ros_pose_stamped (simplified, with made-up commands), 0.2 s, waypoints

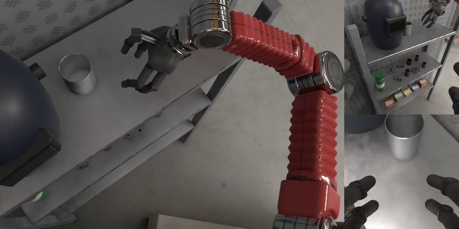R 414 -543 497, 57 12 -81, 21 -98 0, 64, tips 19 -40 147, 18 40 146, -18 40 147, -18 -40 147. L 448 112 657, 19 -91 -37, -98 -21 0, 126, tips 18 74 147, 18 -74 147, -18 -74 147, -18 74 147. Camera 345 -240 1197, -5 -29 -96, -98 -16 10
right_pose: {position: {x: 0.4136, y: -0.5426, z: 0.4971}, orientation: {x: -0.946, y: -0.099, z: -0.306, w: 0.033}}
right_gripper: {position: 0.0643}
right_thumb: {thumb_x: 0.0185, thumb_y: -0.0404, thumb_z: 0.1470}
right_index: {index_x: 0.0184, index_y: 0.0400, index_z: 0.1465}
right_middle: {middle_x: -0.0184, middle_y: 0.0397, middle_z: 0.1468}
right_ring: {ring_x: -0.0184, ring_y: -0.0400, ring_z: 0.1470}
left_pose: {position: {x: 0.4483, y: 0.1119, z: 0.6575}, orientation: {x: 0.643, y: -0.522, z: 0.435, w: 0.352}}
left_gripper: {position: 0.1261}
left_thumb: {thumb_x: 0.0184, thumb_y: 0.0740, thumb_z: 0.1466}
left_index: {index_x: 0.0184, index_y: -0.0741, index_z: 0.1465}
left_middle: {middle_x: -0.0184, middle_y: -0.0741, middle_z: 0.1465}
left_ring: {ring_x: -0.0184, ring_y: 0.0741, ring_z: 0.1465}

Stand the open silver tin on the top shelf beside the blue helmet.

right_pose: {position: {x: 0.4590, y: -0.5333, z: 0.5093}, orientation: {x: -0.956, y: -0.117, z: -0.267, w: 0.034}}
right_gripper: {position: 0.0835}
right_thumb: {thumb_x: 0.0185, thumb_y: -0.0514, thumb_z: 0.1470}
right_index: {index_x: 0.0184, index_y: 0.0510, index_z: 0.1465}
right_middle: {middle_x: -0.0184, middle_y: 0.0507, middle_z: 0.1468}
right_ring: {ring_x: -0.0184, ring_y: -0.0510, ring_z: 0.1470}
left_pose: {position: {x: 0.4483, y: 0.1119, z: 0.6574}, orientation: {x: 0.643, y: -0.523, z: 0.435, w: 0.352}}
